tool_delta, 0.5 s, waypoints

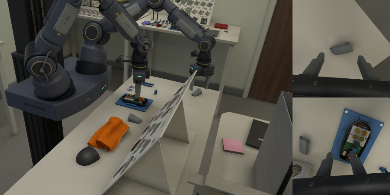R 2 538 988, 0 100 1, -5 -1 100, 36. L 305 566 1139, 1 100 0, 95 0 32, 73. Base. Camera 1413, 4 49 87, 100 -7 0

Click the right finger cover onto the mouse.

R504446500500500417536 L500500500 B500500500
